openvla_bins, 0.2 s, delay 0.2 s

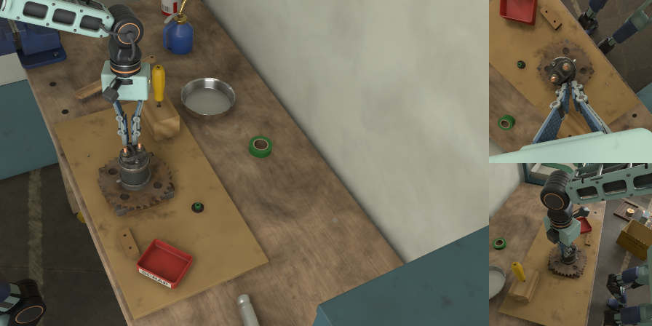R -264 -62 1316, -8 75 66, -100 -5 -7, 8. Camera 1125, 8 -65 -76

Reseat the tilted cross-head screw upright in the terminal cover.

128 128 128 128 132 133 0
